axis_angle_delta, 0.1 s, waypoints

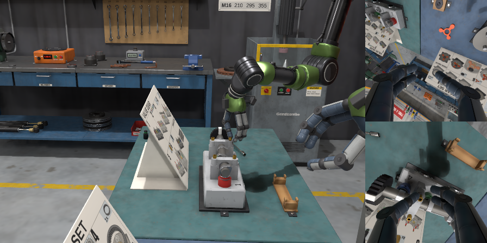R 473 -6 163, -5 8 -100, -54 84 9, 22, tips 0 -22 146, 12 17 147, -12 17 146. L 409 572 357, 62 -33 -72, -1 91 -42, 36, tips 0 27 145, 12 -26 146, -12 -26 146. Base. Camera 601 1117 585, 4 -95 -32, -100 -5 1

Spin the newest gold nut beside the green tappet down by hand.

right position: -1.0 -0.1 0.0; rotation: -0.05 -0.03 -1.00 6.1; gripper: 1.5; thumb: 0.0 0.7 -0.2; index: 0.0 0.0 0.0; middle: 0.0 0.0 0.0
left position: 0.0 0.1 0.0; rotation: -0.21 0.52 -0.83 0.2; gripper: 3.5; thumb: 0.0 -0.1 -0.1; index: 0.0 0.0 0.0; middle: 0.0 0.0 0.0
base: 0.0 0.0 0.0
